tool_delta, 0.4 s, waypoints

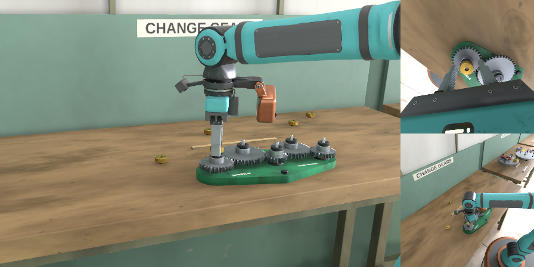R 45 332 953, 0 100 -1, 11 1 99, 50. Base. Camera 408, 1 30 95, 100 -2 0

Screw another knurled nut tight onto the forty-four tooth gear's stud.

R500500488499500492500 B500500500
